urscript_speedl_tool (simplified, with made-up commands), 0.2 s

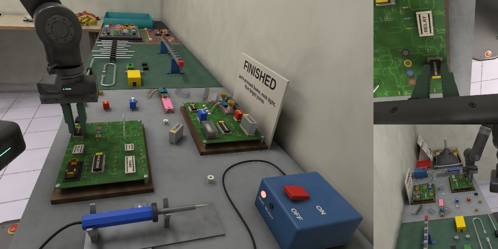R -237 308 481, 0 100 0, -97 0 -23, 15. Base. Camera 361, 3 51 86, 100 -7 0

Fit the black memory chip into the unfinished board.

speedl(in_tool([0.000, 0.005, 0.045, 0.00, 0.00, 0.00]), a=5)
rq_move(255)
set_base([0.000, 0.000, 0.00])
